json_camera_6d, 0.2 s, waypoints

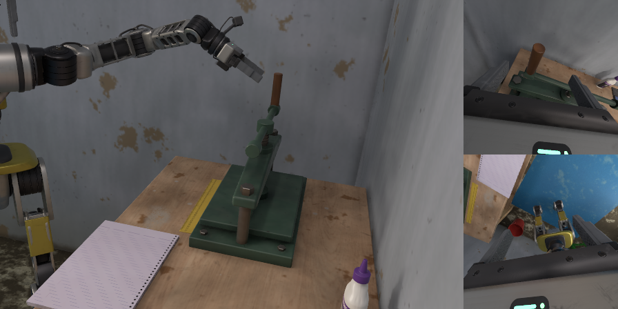R -478 -235 804, -7 91 40, -85 15 -50, 110. L 75 -225 1201, 81 58 10, -11 31 -95, 110. Camera 624, 8 -91 -40
{"right": {"position": [-0.478, -0.235, 0.804], "rotation": [0.522, 0.376, -0.766, -0.850, 0.152, -0.504], "gripper": 0.110}, "left": {"position": [0.075, -0.225, 1.201], "rotation": [0.579, -0.755, -0.309, -0.105, 0.306, -0.946], "gripper": 0.110}}

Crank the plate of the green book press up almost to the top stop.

{"right": {"position": [-0.478, -0.234, 0.804], "rotation": [0.521, 0.377, -0.766, -0.851, 0.152, -0.503], "gripper": 0.110}, "left": {"position": [0.079, -0.222, 1.202], "rotation": [0.550, -0.737, -0.392, -0.156, 0.371, -0.915], "gripper": 0.110}}
